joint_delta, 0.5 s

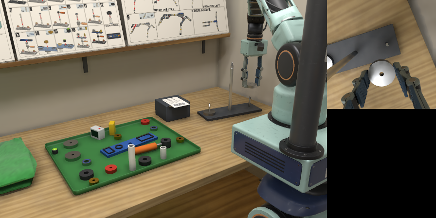R joints 19 50 -27 77 24 60 -37, 514 -343 149, 0 1 -100, -23 -97 -1, 52. Torso joints 437. Base. Camera -451 705 568, 79 -49 -36, -53 -85 -2

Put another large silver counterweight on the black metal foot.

R539634523287505559526491
